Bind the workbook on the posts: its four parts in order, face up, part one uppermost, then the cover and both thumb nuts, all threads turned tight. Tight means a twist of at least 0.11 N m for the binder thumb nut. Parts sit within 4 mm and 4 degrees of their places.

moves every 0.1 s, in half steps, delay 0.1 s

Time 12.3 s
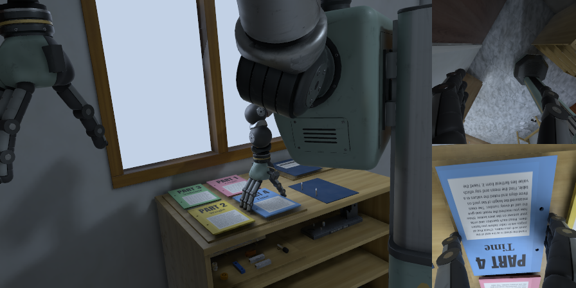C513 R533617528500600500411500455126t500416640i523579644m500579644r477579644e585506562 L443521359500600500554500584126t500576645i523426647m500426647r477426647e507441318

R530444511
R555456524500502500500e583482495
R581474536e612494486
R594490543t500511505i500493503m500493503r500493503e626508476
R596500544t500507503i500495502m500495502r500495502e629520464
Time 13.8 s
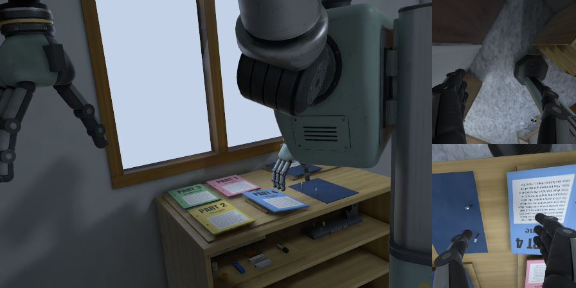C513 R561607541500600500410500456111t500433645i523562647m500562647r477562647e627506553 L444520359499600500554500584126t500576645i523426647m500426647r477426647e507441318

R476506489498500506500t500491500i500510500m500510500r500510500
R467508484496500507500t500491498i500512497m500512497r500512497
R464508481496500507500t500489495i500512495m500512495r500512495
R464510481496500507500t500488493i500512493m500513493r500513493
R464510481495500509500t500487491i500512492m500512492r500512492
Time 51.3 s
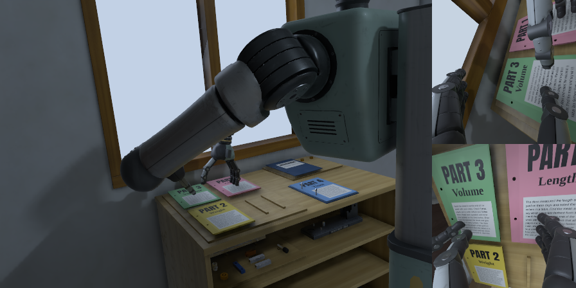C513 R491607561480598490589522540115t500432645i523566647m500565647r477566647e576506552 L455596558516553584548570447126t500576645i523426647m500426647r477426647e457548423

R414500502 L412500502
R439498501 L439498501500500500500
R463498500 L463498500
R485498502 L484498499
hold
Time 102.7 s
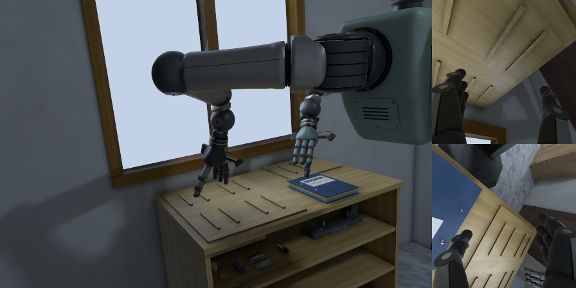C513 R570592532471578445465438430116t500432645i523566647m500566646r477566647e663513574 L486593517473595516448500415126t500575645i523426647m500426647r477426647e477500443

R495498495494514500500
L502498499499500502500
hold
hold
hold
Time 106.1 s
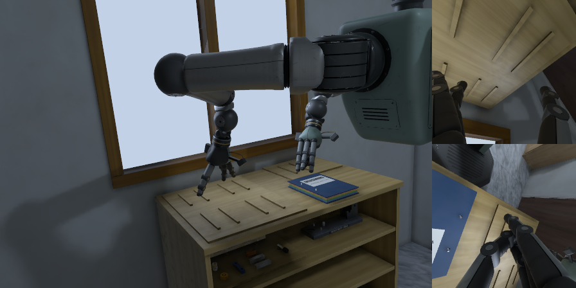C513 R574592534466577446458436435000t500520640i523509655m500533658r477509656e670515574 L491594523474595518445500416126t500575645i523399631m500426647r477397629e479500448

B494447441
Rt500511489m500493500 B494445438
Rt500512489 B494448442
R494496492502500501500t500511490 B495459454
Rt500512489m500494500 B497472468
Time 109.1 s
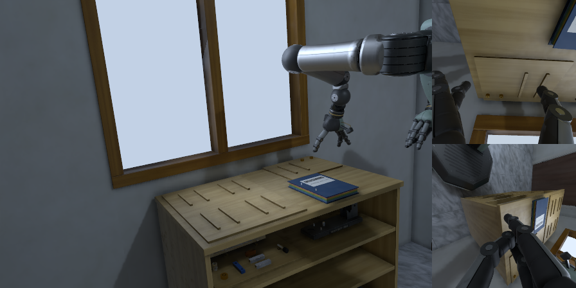C513 R689592572442577472431436466000t500523637i523509655m500532657r477509656e796515558 L615594612486595529410499457116t500568645i523400631m500434647r477397629e571498552

R401504469m500489499 L461516578t500492500m500510500e522518519
R391504467t500507494m500490499 L459518584t500493500m500511500e526524520
R389504466t500507494m500491500 L460518582t500494500m500511500
R389504466t500508493 L462518581501502498500t500494500m500511500
R391504465500502500500t500509492e399518527 L466522576t500493500m500511500
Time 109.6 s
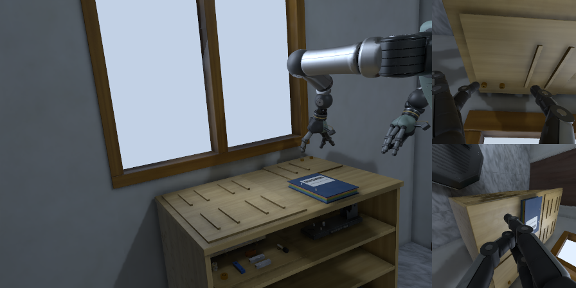C513 R658594563443577472431436466000t500523637i523509655m500533657r477509656e771523570 L604600636487595528410500457087t500556646i523400631m500452647r477397629e579503557

R390504464m500489499e398516521 L469530566t500492500m500511500
R391504467e396516514 L475536551t500492500m500512500
R389506466t500507494m500490499e394516507 L483542537t500491500m500512500
R391506467m500490499e392514500 L489532524t500491500m500512500
R403514468e402516493 L494520513t500491500m500512500
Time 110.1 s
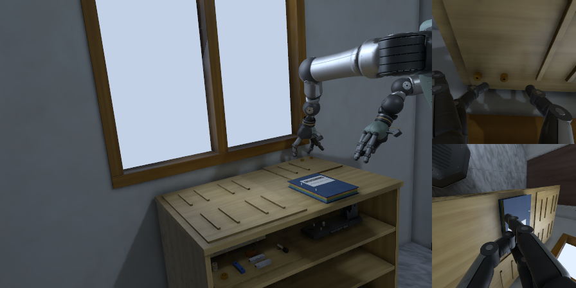C513 R630596555443577472430436467000t500524637i523509655m500532656r477509656e748526573 L598610649487595528409500458062t500547646i523400631m500467647r477397629e589510563

R430538476t500509493e429526486 L499508504t500491499m500506499
R460554487e457532484 Lt500491499m500506499
R487548494t500506494e480526488 Lt500490500m500504500
R501532498t500506494 Lt500489500m500503500
R502514499t500508493 Lt500488500
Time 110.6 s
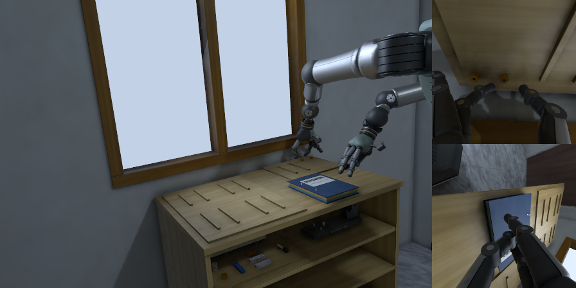C513 R616607551443577473430436467000t500524636i523509655m500533656r477509656e731532570 L597612651487595528409500458039t500534645i523400631m500477646r477397629e592512564

Rt500506495 Lt500495499i500498498m500508498r500501500
Lt500499500m500500501r500501500
Rt500508493 L501498496t500498500m500499501r500500499
Lt500495499m500504499r500499500
Rt500506494 Lt500497500i500496496m500498500r500499499
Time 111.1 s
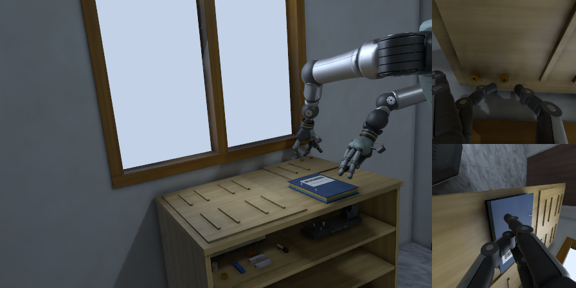C513 R616608551442577473430436467000t500524636i523509655m500533656r477509656e730533570 L597612651487595528409500458030t500527645i523400632m500479647r477399629e592512564

R504498501t500507494 Lt500497500m500498500
Rt500508494 L503498497
R504498499t500506495 Lt500499500i500497498
L503496497r500500501
Rt500508493 L503496497
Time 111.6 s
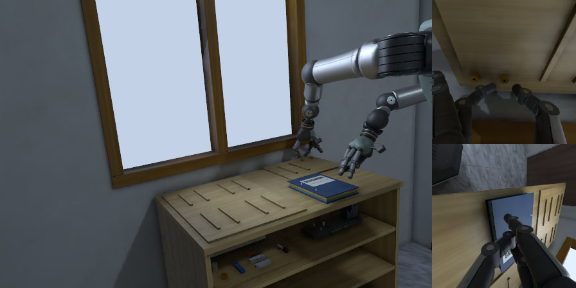C513 R617608552442577473430436467000t500524637i523509655m500533656r477509656e731533570 L597612651487595528409500458027t500524645i523399631m500478647r477398629e592512564

Lr500500501
Rt500506494m500490500 L504498495
Rt500508493 L505498489
Rt500506494 L506498487r500499499
Rm500487499 L506498487
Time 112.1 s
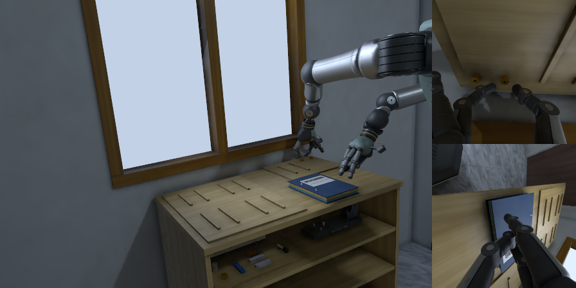C513 R617608552442577473430436467000t500525636i523509655m500534657r477509656e731533570 L598612650487595528409500458027t500524645i523397629m500478647r477399631e591512563

Rt500508493m500489499 L505502491
Rt500506495 L503506497
Rm500488498 L503508497
Rt500508493m500489499 L503508497
Rm500490499 L501506498
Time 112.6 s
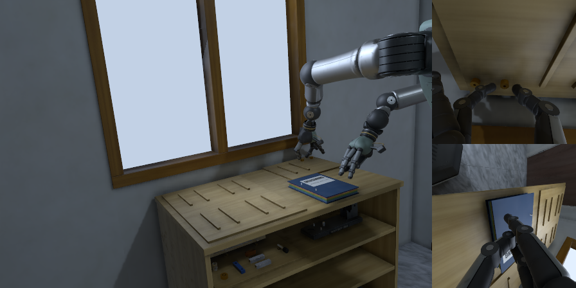C513 R617608552442577473430436467000t500524637i523509655m500532656r477509656e731533570 L598614649487595528409500458027t500524645i523397629m500478647r477399631e590513563

Rt500506495 L500502500
Rt500508493 L499500502
Rt500506495m500489500 L499500502
Rt500506494 L500500500
Rt500507493m500489500 L500500500
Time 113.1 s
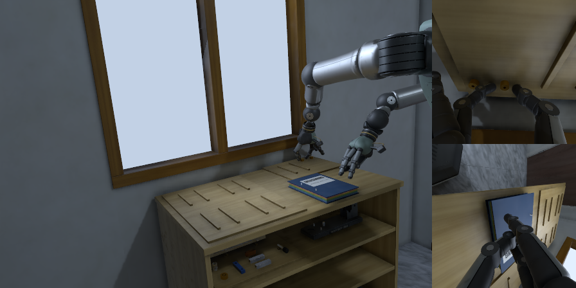C513 R617608552442577473430436467000t500525636i523509655m500533656r477509656e731533570 L598615650487595528409500458027t500524645i523397629m500478647r477399631e591514564

Rt500506494m500487499 L500500500
Rt500508493m500489499 L500500500
Rt500507494m500488499 L500500500
Rt500507495m500489499 L500500500
Rt500508494m500490499 L502500499
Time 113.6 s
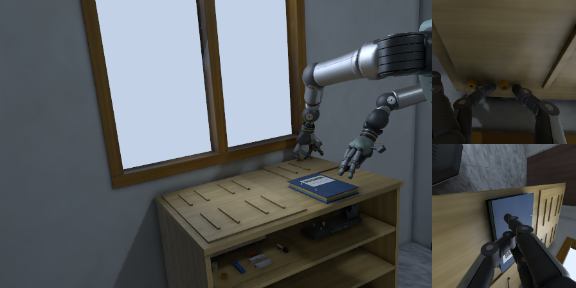C513 R617608552442577473430436467000t500524636i523509655m500533656r477509656e731533570 L597616650487595528409500458027t500524645i523397629m500478647r477399631e592515564

Rt500507494 L502500499
Rt500509492 L503498497
Rt500506495m500489499
hold
Rt500506495
Rt500509492
Rt500506494
Rt500507494 Lt500498500m500502500
Rt500506495 Lt500495500m500505500
hold
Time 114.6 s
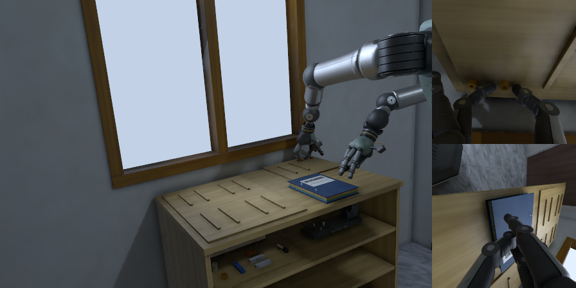C513 R617608552442577473430436467000t500526636i523509655m500533656r477509656e731533570 L597616651487595528409500458026t500523645i523397629m500479646r477399631e593515564

Rt500506495 Lt500495500m500505500
Rt500506494 Lt500495500m500505500
Rt500505495 Lt500495500m500505500
Rt500506494m500489500 Lt500495500m500505500
Lt500494500m500505500
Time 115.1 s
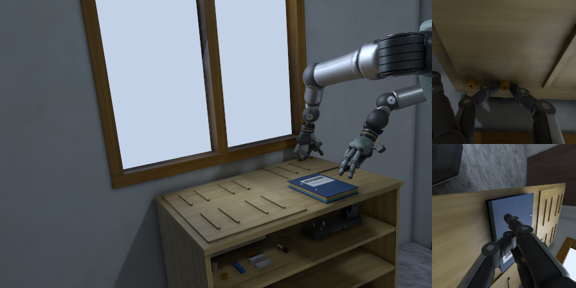C513 R617608552442577473430436467000t500525636i523509655m500533656r477509656e731533570 L597616650487595528409500457015t500519645i523397629m500486647r477399631e593515564

Lt500497499m500503499
Rm500489499 Lt500494497i500503503m500508496r500501500
Rt500507494 Lt500491496i500506505m500512494r500504503
Rm500487498 Lt500490496i500506505m500512495r500507505
R501502498t500505496m500489499 L503492497i500506505r500506504
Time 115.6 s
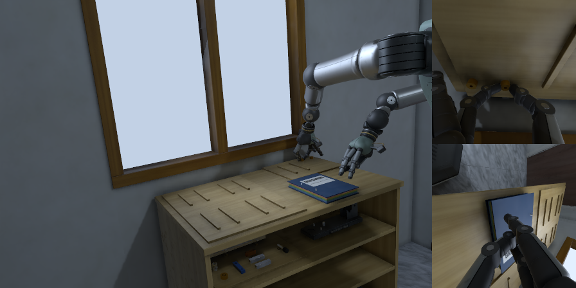C513 R617608552442577473430436467000t500525636i523509655m500533656r477509656e731533570 L597616651487595528409500458012t500518645i523401632m500488646r477404635e593515564

R499514498 L504478493i500506505r500503502
R499524498t500507494 L503458488502498501500t500493498i500507505m500508497r500501501
R499526498t500505495 L500440477500494500500t500496498m500505498r500498498
R501518498 L494442455500484500500t500496499i500501501r500495497
Rt500505495m500489500 L485466427500470500500i500501500m500506498r500495496
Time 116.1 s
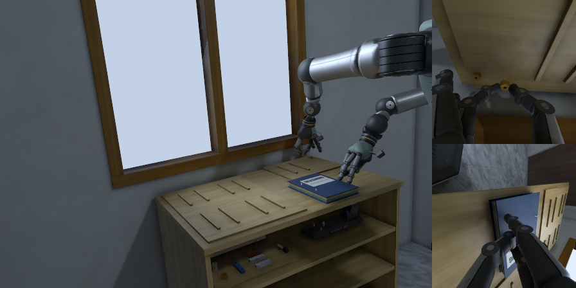C513 R616613552442577473430436467000t500525636i523509655m500533656r477509656e730536569 L597607647486595528411501455012t500517645i523410639m500487646r477412641e588510562

L477490406500460500500r500494496
L475500399500456500500t500494498i500501500m500508497e448500464
L475500399500456500500i500504502m500509497r500497498e455500466
R502500499t500508494 L476500402498456499500t500493497i500507504m500511496r500501500e459498468
Rt500509492 L474500401498456499500t500492497m500512495r500502502e462504466
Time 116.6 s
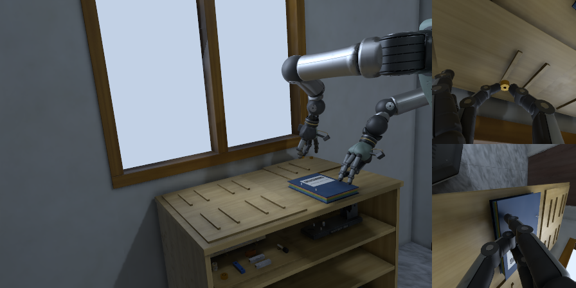C513 R616614552442577473430436467000t500525636i523509655m500533656r477509656e730536569 L591605622477595522434501425012t500517645i523412640m500487646r477408638e571507552

Rt500507494m500489499 L474498401500454500500t500491497i500507504m500513495r500502501e467488470
L473498399499454502500i500506503r500505503e472470475
Rt500506495m500487498e496500499 L474498401498456501500e477470477
Rm500489499 L474498401498456499500r500505503e477476473
Rt500507495m500489499e500502500 L475500399500454500500r500504502e471488465
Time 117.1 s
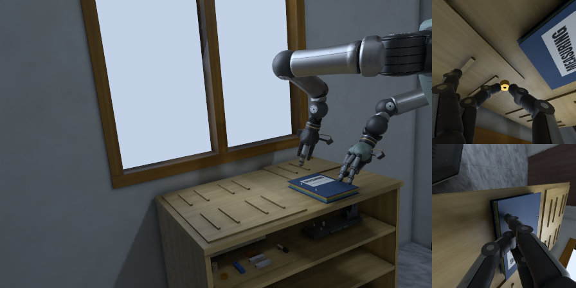C513 R616614552442577473430436467000t500525636i523509655m500533656r477509656e730536569 L583605595470595510470501405011t500517645i523421645m500488646r477414641e562502543

Rt500506495 L475498399500454500500t500493498m500511496e466500457
L472498401500456500500t500492497i500501500m500512495r500503501e469500456
Rt500506494 L474498403500456500500t500495498m500508497r500503501e474490459
L476498408498458499500t500496499i500497499m500506498e476494460
Rt500506495 L482496424498466499500t500495498i500494498m500507497r500498499
